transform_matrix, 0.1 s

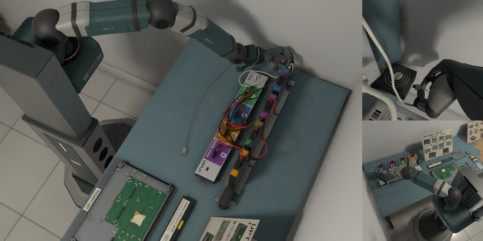R 459 -686 90, -12 -88 -46, 99 -15 2, 1, tips 17 35 107, 18 57 109, 7 45 65. Base. Camera -464 -792 1431, 37 26 -89, 45 -89 -7
matrix: 0.090 0.988 -0.122 0.459 0.455 -0.150 -0.878 -0.686 -0.886 0.023 -0.463 0.090; gripper: 0.001; thumb: 0.017 0.035 0.107; index: 0.018 0.057 0.109; middle: 0.007 0.045 0.065
base: 0.000 0.000 0.000

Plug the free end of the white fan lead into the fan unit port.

matrix: 0.106 0.988 -0.114 0.459 0.440 -0.149 -0.885 -0.686 -0.892 0.044 -0.451 0.090; gripper: 0.000; thumb: 0.018 0.039 0.105; index: 0.019 0.053 0.106
